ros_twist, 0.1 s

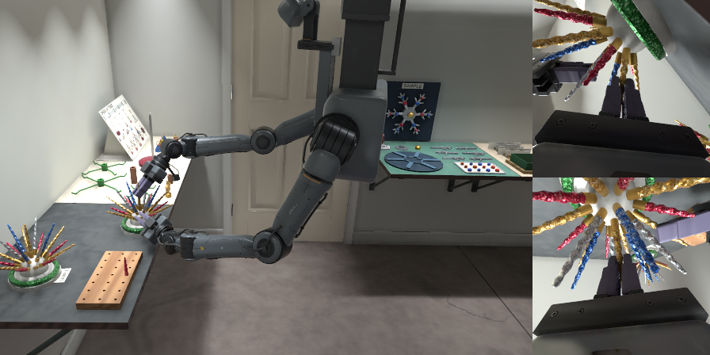R 753 71 905, 41 59 -70, -82 57 -1, 10. L 707 141 847, 88 -47 7, 42 70 -58, 10. Base. Camera -51 1368 1594, 22 -90 -39, -97 -25 3

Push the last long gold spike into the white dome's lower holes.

right_twist: {linear: {x: 0.019, y: 0.002, z: 0.029}, angular: {x: 0.06, y: -0.04, z: -0.01}}
right_gripper: {position: 0.000}
left_twist: {linear: {x: 0.008, y: 0.030, z: 0.020}, angular: {x: -0.03, y: -0.04, z: 0.05}}
left_gripper: {position: 0.023}
cmd_vel: {linear: {x: 0.000, y: 0.000}, angular: {z: 0.00}}
